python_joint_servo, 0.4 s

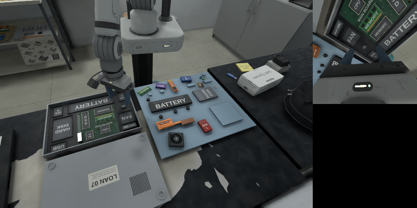R joints 19 36 117 0 27 17, 504 -154 70, 1 0 -100, -60 -80 0, 70. Torso joints 486. Base. Camera 942 -93 536, -64 13 -76, 17 99 3
arm.servo_j([0.336, 0.633, 2.039, 0.007, 0.464, 0.300])
arm.gripper.move(0.070)
torso.move(0.486)
base.move(0.000, 0.000, 0.000)

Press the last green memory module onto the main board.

arm.servo_j([0.241, 0.563, 2.209, -0.002, 0.369, -0.268])
arm.gripper.move(0.078)
